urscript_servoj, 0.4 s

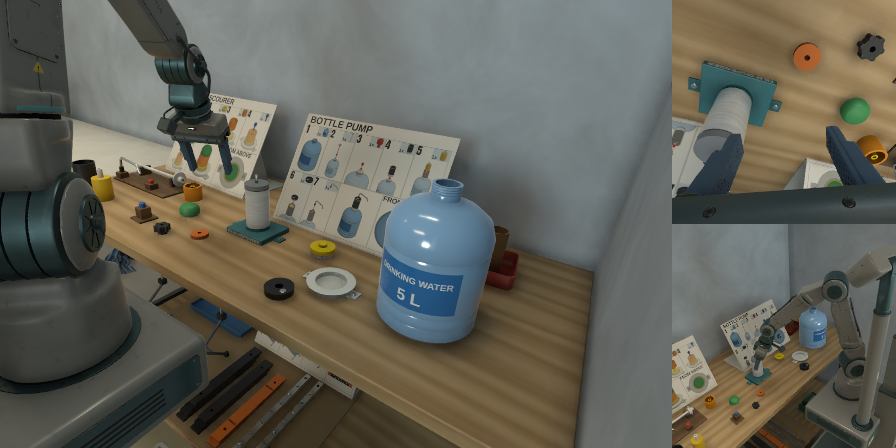R joints -47 10 -21 125 4 27 1, 459 205 176, 29 12 -95, -40 92 -1, 74. Torso joints 427. Base. Camera -71 -474 429, 76 49 -42, 56 -83 5
servoj([-0.8201, 0.1812, -0.3584, 2.1732, 0.0722, 0.4781, 0.0101])
rq_move(84)
set_torso([0.427])
set_base([0.000, 0.000, 0.0000])

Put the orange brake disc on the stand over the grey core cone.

servoj([-0.7615, 0.3313, -0.2112, 2.2529, 0.1705, 0.2853, -0.1053])
set_base([0.000, 0.000, 0.0001])
